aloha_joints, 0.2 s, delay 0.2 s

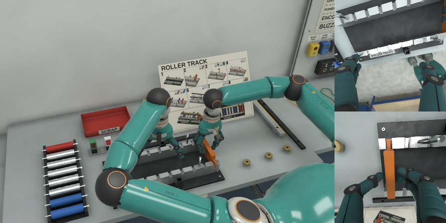R joints 122 35 -82 85 102 -85 -4, 497 36 71, 0 1 -100, 17 98 1, 30, tips 0 -24 145, 12 23 146, -12 23 146. L joints 116 84 -69 109 -71 99 -62, 460 267 173, 1 0 -100, -44 -90 -1, 126, tips 0 75 145, 12 -74 147, -12 -74 147. Torso joints 404. Base. Camera -265 631 1003, 69 -38 -62, -48 -88 0
[2.021, 1.471, -1.201, 1.909, -1.240, 1.734, -1.087, 1.00, 0.000, 0.075, 0.145, 0.012, -0.074, 0.147, -0.012, -0.074, 0.147, 2.129, 0.603, -1.432, 1.484, 1.777, -1.490, -0.068, 0.23, 0.000, -0.024, 0.145, 0.012, 0.023, 0.146, -0.012, 0.023, 0.146, 0.404, 0.000, 0.000, 0.000]

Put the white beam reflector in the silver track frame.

[2.021, 1.472, -1.200, 1.910, -1.240, 1.734, -1.087, 1.00, 0.000, 0.075, 0.145, 0.012, -0.074, 0.147, -0.012, -0.074, 0.147, 2.144, 0.607, -1.419, 1.479, 1.790, -1.510, -0.071, 0.28, 0.000, -0.027, 0.145, 0.012, 0.025, 0.146, -0.012, 0.025, 0.146, 0.404, 0.000, 0.000, 0.000]
